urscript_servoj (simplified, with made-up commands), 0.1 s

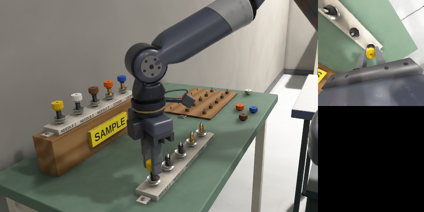R joints -49 59 55 0 66 167, 446 453 63, 0 0 -100, -88 47 0, 25. Torso joints 529. Base. Camera 123 930 410, 50 -80 -35, -86 -51 -5
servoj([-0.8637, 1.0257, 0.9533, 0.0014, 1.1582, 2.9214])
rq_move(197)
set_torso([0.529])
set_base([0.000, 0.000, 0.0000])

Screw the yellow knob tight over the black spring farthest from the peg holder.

servoj([-0.8634, 1.0267, 0.9510, 0.0011, 1.1607, 2.9214])
rq_move(162)
set_base([0.000, 0.000, 0.0001])
